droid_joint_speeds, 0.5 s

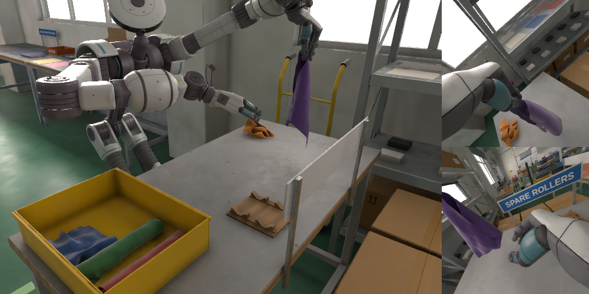R joints 123 47 -94 122 33 -50 138, 753 27 1068, 27 79 -56, 95 -33 -1, 30, tips 21 33 153, 30 83 155, 6 84 155. L joints 152 24 -105 67 81 -114 107, 867 209 1273, 0 0 -100, -26 -97 0, 0, tips 20 -50 154, 32 -63 155, 5 -62 154. Torso joints 384. Base. Camera 1386 -961 1465, -56 71 -42, 78 62 1

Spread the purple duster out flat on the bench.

[-0.24, 0.00, 0.07, -0.24, -0.21, 0.60, 0.07, 0.75, 0.000, 0.000, 0.000, 0.000, 0.000, 0.000, 0.000, 0.000, 0.000, 0.00, 0.00, 0.00, 0.00, 0.00, 0.00, 0.00, 1.00, 0.000, 0.000, 0.000, 0.000, 0.000, 0.000, 0.000, 0.000, 0.000, 0.000, 0.000, 0.000, 0.000]
